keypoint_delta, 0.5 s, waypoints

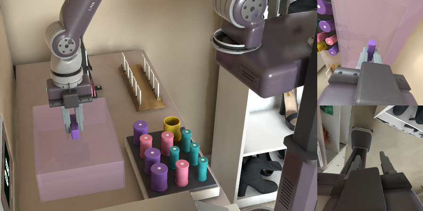R 381 540 1337, 1 100 -1, 69 0 72, 56. L -200 623 847, 0 100 0, -97 0 -26, 18. Base. Camera 1616, 0 56 83, 100 0 0

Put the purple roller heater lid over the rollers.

R500500500500499500500499500 L686497565518501506484501497 B500500500
